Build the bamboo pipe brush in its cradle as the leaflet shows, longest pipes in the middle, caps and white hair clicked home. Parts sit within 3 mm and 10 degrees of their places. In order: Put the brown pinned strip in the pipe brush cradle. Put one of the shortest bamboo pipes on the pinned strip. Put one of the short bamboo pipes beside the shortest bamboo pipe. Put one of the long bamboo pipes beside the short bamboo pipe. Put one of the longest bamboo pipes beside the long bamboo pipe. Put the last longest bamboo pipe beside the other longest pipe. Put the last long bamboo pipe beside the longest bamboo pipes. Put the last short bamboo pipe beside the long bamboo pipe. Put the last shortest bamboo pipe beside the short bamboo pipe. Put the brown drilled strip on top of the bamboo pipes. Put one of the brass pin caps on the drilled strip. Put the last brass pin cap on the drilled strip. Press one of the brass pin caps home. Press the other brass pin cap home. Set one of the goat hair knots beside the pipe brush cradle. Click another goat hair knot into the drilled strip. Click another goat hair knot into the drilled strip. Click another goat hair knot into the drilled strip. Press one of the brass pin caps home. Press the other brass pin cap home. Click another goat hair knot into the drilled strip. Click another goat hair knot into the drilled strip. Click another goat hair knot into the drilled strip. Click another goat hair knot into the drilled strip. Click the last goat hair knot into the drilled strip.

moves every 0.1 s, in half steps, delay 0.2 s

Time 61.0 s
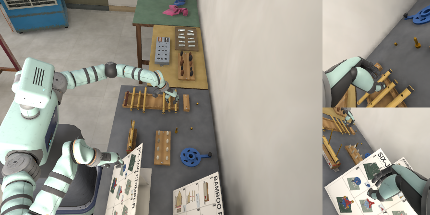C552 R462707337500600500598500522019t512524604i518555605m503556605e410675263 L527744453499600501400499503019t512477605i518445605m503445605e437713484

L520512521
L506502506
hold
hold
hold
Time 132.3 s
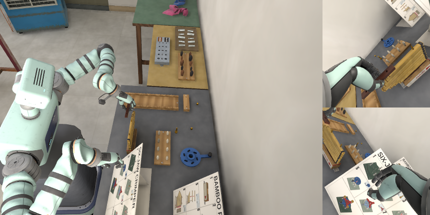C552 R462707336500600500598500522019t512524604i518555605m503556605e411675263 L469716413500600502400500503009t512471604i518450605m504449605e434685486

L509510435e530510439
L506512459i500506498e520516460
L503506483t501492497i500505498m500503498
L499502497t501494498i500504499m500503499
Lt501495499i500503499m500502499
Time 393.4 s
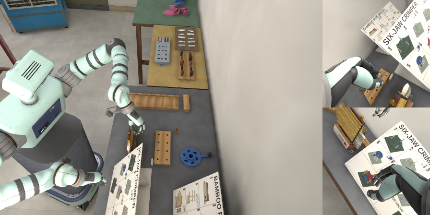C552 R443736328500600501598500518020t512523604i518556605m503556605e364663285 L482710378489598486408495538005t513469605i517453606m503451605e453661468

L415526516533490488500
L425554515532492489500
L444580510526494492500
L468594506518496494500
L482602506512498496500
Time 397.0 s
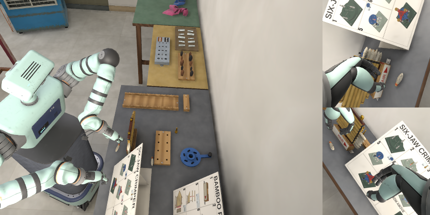C552 R444736331500600501599500515024t512521604i518558605m503558605e365663286 L455741387508596526408497540021t512477605i518444605m504444605e449657441

R515518591503522499500 L508420521494532510500
R514520595501522498500 L512426519494532510500
R514520595501522498500 L518444516494534510500
R514520595503522499500e582492592 L524462515494534510500
R514520595503522499500 L529478513494534510500
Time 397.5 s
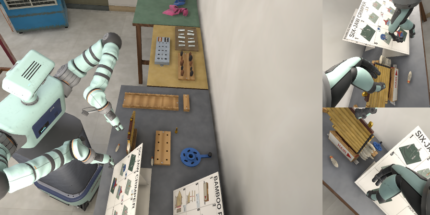C552 R448742354500600501600500497024t512521604i518558605m503558605e387659299 L458719391506598517426493567021t512477605i518444605m504444605e449655469

R514518593503522499500 L535486512495534509500
R512520587503520499500 L538490511493534507500
R511520575503518499500 L538494511492534509500
R505524550503512499500 L536498510493532507500
R501524522 L531502507494530506500
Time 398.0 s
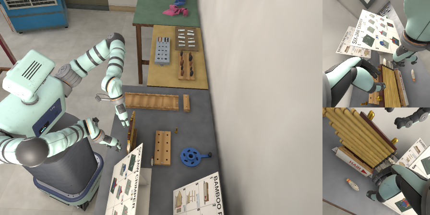C552 R453748380500600503597500477024t512521604i518558605m503558605e406659326 L467715395501599510452492588021t512477605i518444605m504444605e450665484

R498514503 L517516503497518505500
R497504498501500498500 L503530499499506502500
L498528499500502500500
L497520501
L497516501
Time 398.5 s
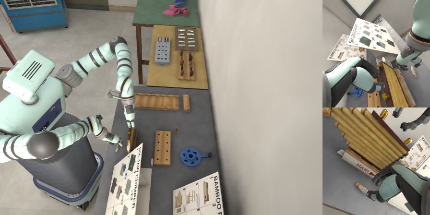C552 R454753384501600504596500473024t512521604i518558605m503558605e410662335 L473720396498600507469493595021t512477605i518444605m504444605e452672487

L497512498
L497510498
L497512501
Li500498501
R500498500 Li500497501
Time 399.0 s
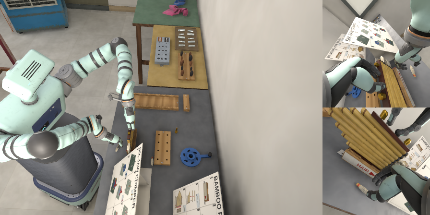C552 R453753385501600504596500473024t512521604i518558605m503558605e410662335 L473723396498600506469494595020t512477605i518446604m504444605e453674487

Li500496502
hold
Li501495502
Li501494502
hold
R501496498 Li500493502
hold
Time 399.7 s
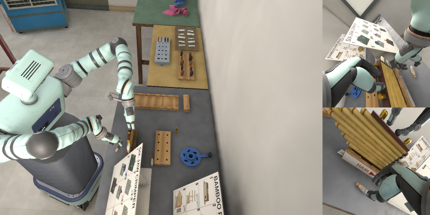C552 R453753385501600504596500473024t512521604i518558605m503558605e410662335 L473723396498600505469494595020t512477605i518447605m504444605e453674488

Li500492502
hold
Li501491502
R498506499
R500520500 Li501491502
R500530500497500501500 Li501490502
R498536499
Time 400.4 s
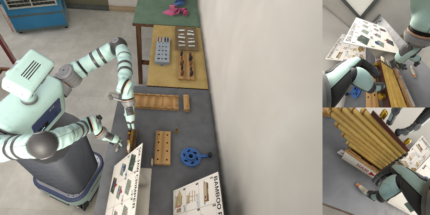C552 R454753384501600504596500473024t512521604i518558605m503558605e411663334 L473723396498600505469494595020t512477605i518446605m504444605e453674488

R498532499
R499526497 Li501490502
R498516499 Li501489502
hold
hold
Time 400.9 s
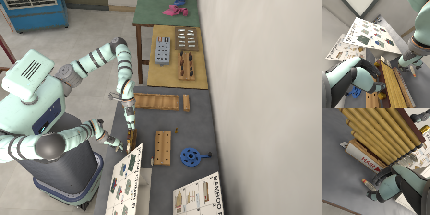C552 R454762384501600503596500473024t512521604i518558605m503558605e414669336 L473723396498600505469494595020t512477605i518445605m504444605e453674488

Rt500502500i500498500m500498500 Li500489502
Rt500505500i500496500m500496500 Li500489502
Ri500496500m500495500 Li500488502
Rt500504500i500496500m500496500
Rt500504500i500495500m500495500
Rm500495500
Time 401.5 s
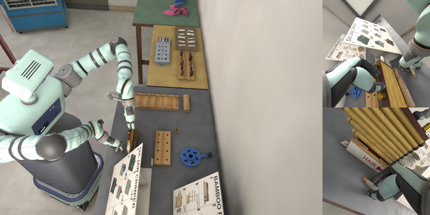C552 R453763385501600503596500473018t512524604i518555605m503555605e415670337 L473723396498600505469494595021t512477605i517445605m504444605e453674488

Rt500504500i500495500m500495500 Li501488501
Rt500504500i500495500m500495500
Rt500499500i500496500m500495500
R501500498t500503499i500498499m500500499 Li501488502
Rt501508497i499496498m501499499
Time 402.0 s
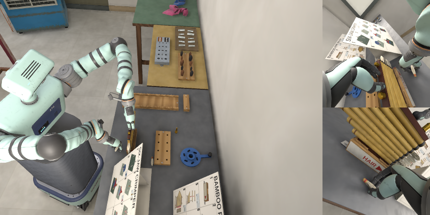C552 R454763385501600503596500473009t512527605i518549606m503548605e415669336 L473723396498600505469494595021t512477605i517444605m504444605e453674488

Rt501514496i499495498m501499499
R499496497t502514496i499494498m500497499
R499478497i500493497
R499458497i500492497m500496498 Li502488503
R501436487e473454483
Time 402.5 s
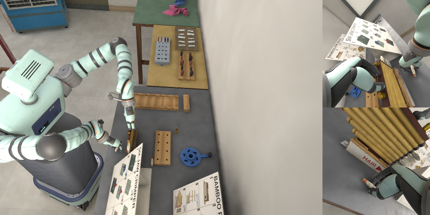C552 R454763385501600503596500473007t513529604i518549605m504548605e415669336 L473723396498600505469494595021t512477605i518444605m504444605e453674488

R505420477t501511496i499492497
R506412471
R505408468 Li501488502
R506408466500498500500
R512414465499496497500 Li501487501
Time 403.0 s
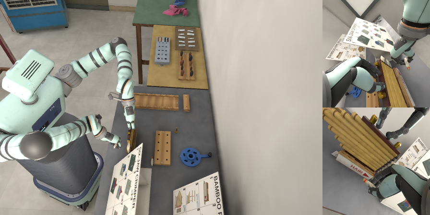C552 R455745381501600503596500473007t513529604i518548605m503548605e406657330 L473723396498600505469495595021t512477605i518444606m504444605e453674488

R524432465502490489500
R533452466502482482500 Li501487501
R537476471502478478500
R538494476503478476500
R539512482504480479500
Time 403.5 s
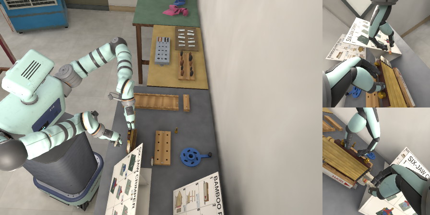C552 R460725372508600504598493481007t513529604i518548605m503548605e395651318 L473723396498600505469495595021t512477605i518444605m504444605e453674488

R540522485503484483500
R533528492502492489500
R520526498 Li500487502
R509516501501498498500
hold
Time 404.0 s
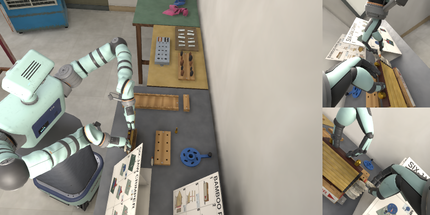C552 R470728367523597508597477496007t513529604i518548605m503548605e398662309 L473723396498600505469494595021t512477605i518444605m504444605e453674488

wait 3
Li501487501
hold
R499500497
Li502488502
hold
hold
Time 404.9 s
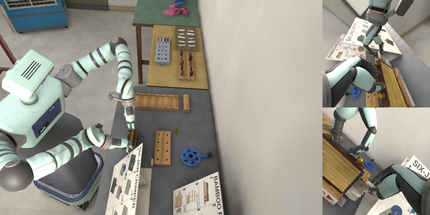C552 R472731368524597509597476497007t513529604i518548605m503548605e399664308 L473723396498600505469494595021t512477605i517444605m504444605e453674488

R500500500
R501502503e505498508
R501502505
R500498507
R499498506 Li501488502
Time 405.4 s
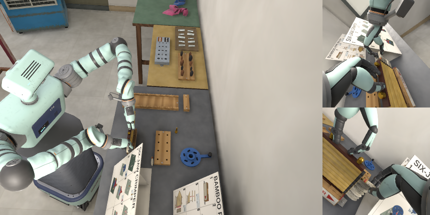C552 R472731368524597509597476497007t513529604i518548605m503548605e400663309 L473723396498600505469494595021t512477605i518444605m504444605e453674488

R499498506
R500500507 Li500488503
R500500507500498500500
R500500504
hold
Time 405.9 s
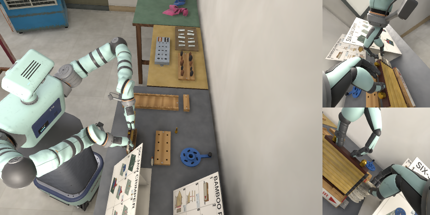C552 R472732370524597509597476497007t513529604i518548605m503548605e401663311 L473723396498600505469494595021t512477605i518444606m504444605e453674488

Li501487501
hold
Rt501514495i499490496m500495497
R500498500t502523491i499485493m500492496
R501498503500498500500t503527488i499482492m501491496 Li501487501
R500498504m501491496
R499500506m501490495 Li501487501
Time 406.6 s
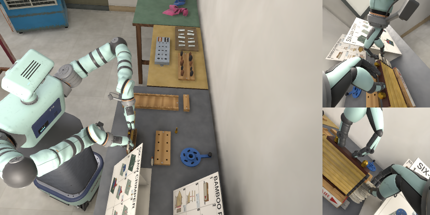C552 R472732371524597509597476498006t513529604i518548605m503547605e401663311 L473723396498600505469495595021t512477605i517444606m504444605e453674488

R499500509i501481491
R501498510t504527487
R500498512
R499498513 Li502486502
R499498513
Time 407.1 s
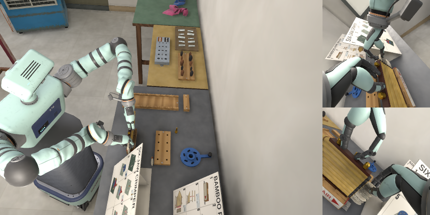C552 R473732373524597509597476498005t511529604i516547605m503547605e402663313 L473723396498600505469494595021t512477605i518445605m504444605e453674488

Li502485502
Li501484502
hold
R499500509
R499500502 Li501484502
R499500495
